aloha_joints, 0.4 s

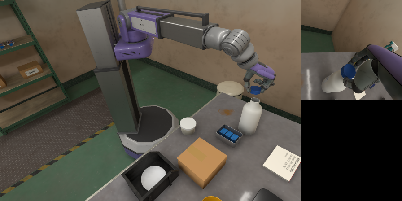R joints 52 91 248 30 -69 -58, 608 -562 217, 0 -1 -100, 100 0 0, 30, tips 15 24 122, 23 70 123, 5 67 123, -8 29 64, -17 31 56. Torso joints 689. Camera 303 -1141 650, -16 77 -62, 99 9 -14
[0.910, 1.583, 0.248, 0.528, -1.198, -1.008, 0.32, 0.015, 0.024, 0.122, 0.023, 0.070, 0.123, 0.005, 0.067, 0.123, -0.008, 0.029, 0.064, -0.017, 0.031, 0.056, 0.689]

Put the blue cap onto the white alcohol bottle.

[0.949, 1.584, 0.316, 0.620, -1.402, -1.322, 0.16, 0.018, 0.053, 0.111, 0.021, 0.054, 0.119, 0.005, 0.051, 0.116, -0.008, 0.029, 0.063, -0.016, 0.031, 0.057, 0.689]
